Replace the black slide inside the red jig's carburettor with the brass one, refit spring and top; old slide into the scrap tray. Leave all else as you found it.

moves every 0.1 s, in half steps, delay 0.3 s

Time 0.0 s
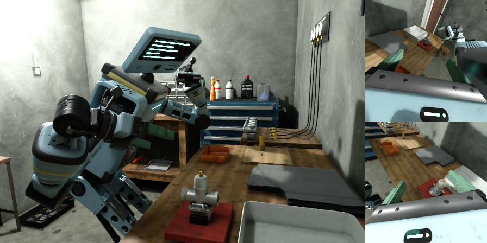C510 R485539406580540545559462429110e403574417 L511507540508527404401490489110e528563617

hold
E510497
E535488
E568477
E599466
E618460
E620460
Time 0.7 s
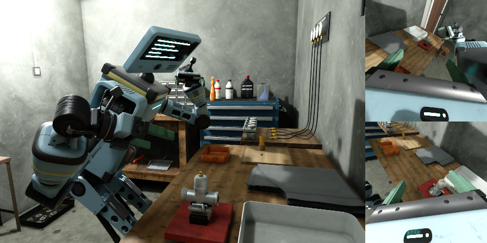C510 R485539406580540545559462429110e403574417 L511507540508527404401490489110e528563617

E604465
E572476
hold
hold
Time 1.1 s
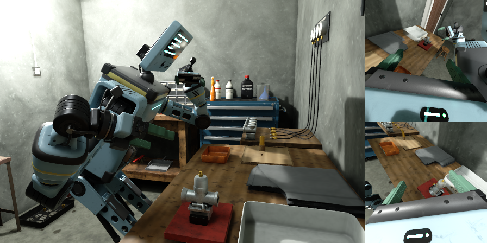C510 R485539406580540545559462429110e403574417 L511507540508527404401490489110e528563617

hold
hold
hold
hold
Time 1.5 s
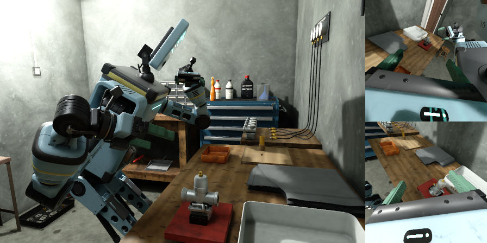C510 R485539406580540545559462429110e403574417 L511507540508527404401490489110e528563617

hold
Re510508501
Re524516500
Re534520500
Re538520498
Re540520499
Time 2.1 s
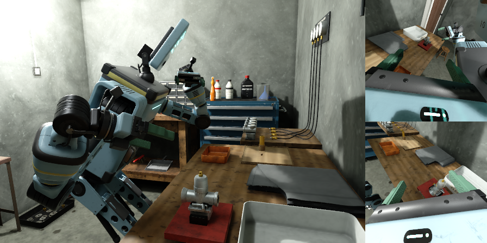C510 R485539406580540545559462429110e404575417 L511507540508527404401490489110e528563617

Re542520499
R506500506502498500460e542518501 L508504503502496502460
R515500519504494500460e536514502 L522512507508490507460
R527498540508488499460e526510502 L545524515517480511460
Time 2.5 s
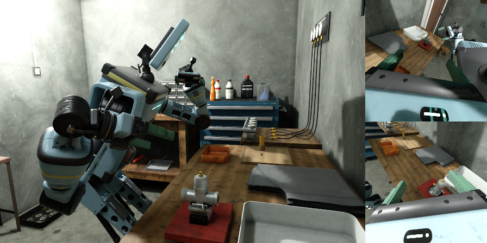C510 R485539406580540545559462429110e412579417 L511507540508527404401490489110e528563617

R542498563512480499462e522510501 L572538527527468518460
R555498582514474499500 L592548534534458524465e502458558
R560498590512470497500 L600554539540454527500e499442572
R562500592508466497500 L604556541540452527500e495426576
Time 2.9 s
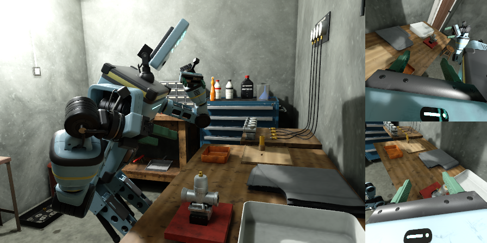C510 R490539412577537552563465431073e420583417 L518511542516536408404485477072e528561620

R560500592502462498500 L601556543540452527500e493416570
R560500592496462498500 L599554543540452527500e497410550
R560502590490462495500 L599552545540450527500e500410528
R560504588484462495500 L593552542540452527500e503416508
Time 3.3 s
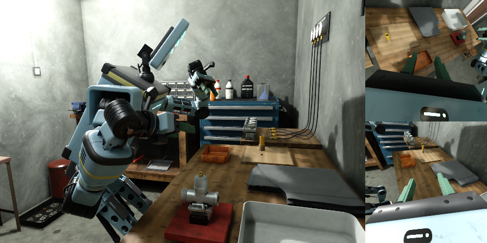C510 R503539432562532571578469446056e426583417 L540523551534565432421480441044e528550634

R557504582478464497500 L584546540536458524500e504424496
R553504574476468496500 L572538533531464520500e507436482
R548506565474472494500 L551526523521474513500e505454484
R544506559472476492500 L531518512514484507500e503466488
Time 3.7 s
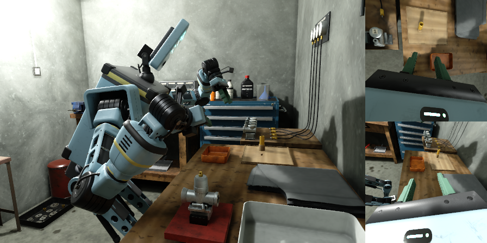C510 R516540451540538583589464473056e438576410 L561535560536588469451489413044e528531641

R544504559472478492500e580450497 L520512507510490505500e503478490
R550506561468480492500
R554508560462482492500 L502500500
R558508568455482489500 L500500500500500500500
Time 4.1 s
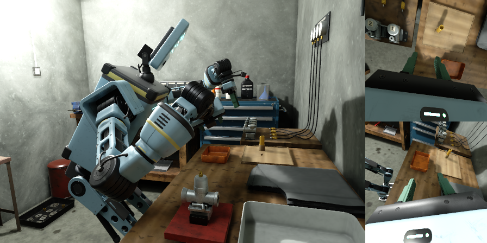C510 R526541466525553581591458500056e454563405 L571540565532594488468499405044e529521638

R563506572447484487500
R569506575441486484500
R571506575437490482500e609424575
R570504571437496482500e586402566
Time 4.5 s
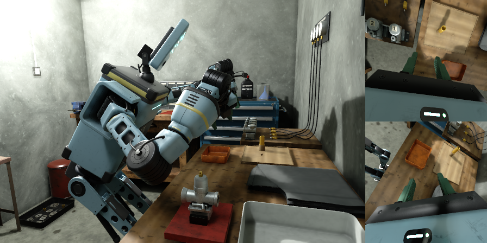C510 R538543480518574565586456526056e477555411 L572540566531595490469500405044e529520637

R566502564439502480500e568390565
R553502550451502483500e548406559
R538500535467502488500e527432542
R521500515482502493500e513462523
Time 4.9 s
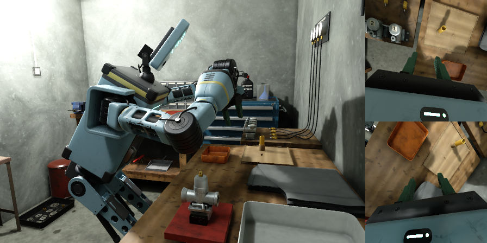C510 R553544495525593527579464550056e500539426 L572540566531595490469500405044e529520637

R508500505e505486510
R502500500500500498500
hold
hold
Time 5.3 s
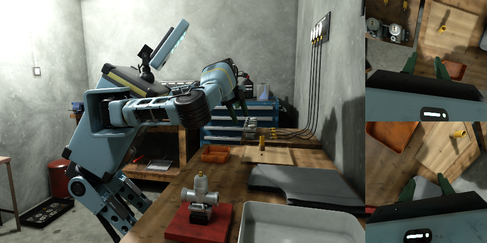C510 R560545502532595506577470556056e508523436 L572540566531595490469500405044e529520637

B500499499
B499496498
B498491496
R498500498 B497487493
B497483491
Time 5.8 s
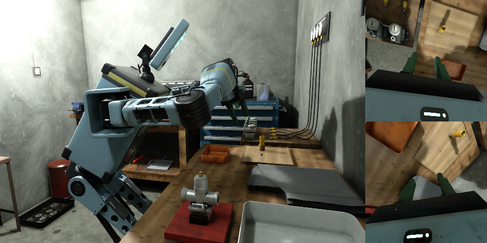C510 R560545502533594506577470556056e508523436 L572540565531595490469500405044e529520637

B496479489
B495476487
B495473485
B494471484
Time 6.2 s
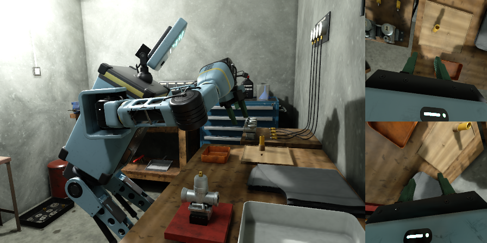C510 R557545494533594505578470554056e504523430 L570540558531594489467500406044e529520630

B493468483
B493466482
B493464481
B492463480
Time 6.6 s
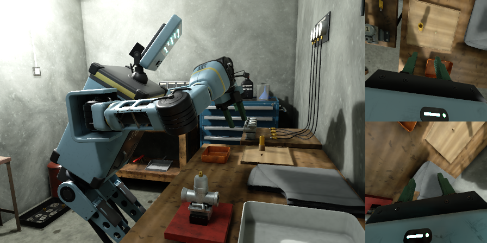C510 R551545477533594504581470551056e495523415 L567540540530595488463500407044e529520614

B492462480
B492462479
B492462479
B492462480
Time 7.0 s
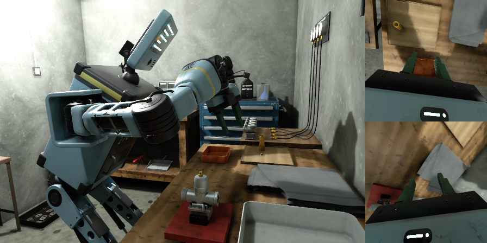C510 R542545455533594502583470546056e482523397 L561540517530595486458500409044e527520594

B493463481
B493465481
B493467482
B494469484
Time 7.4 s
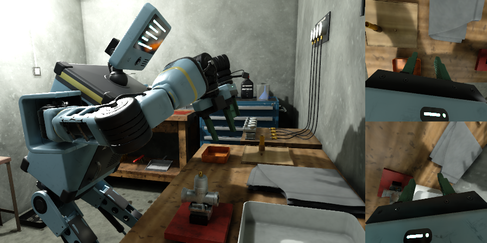C510 R530545432533594500586469541056e467523378 L553540493529595485452500412044e524520571

B494472485
B495475486
B496478488
B496482490
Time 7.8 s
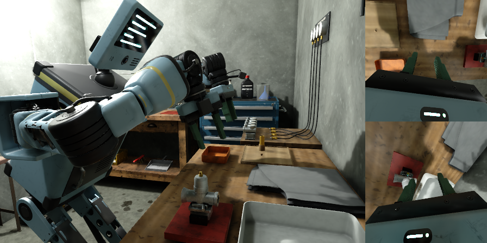C510 R519545413533594498588469536056e453523362 L545540472528595483448500415044e521520552

B497485492
B498489494
B499493497
hold
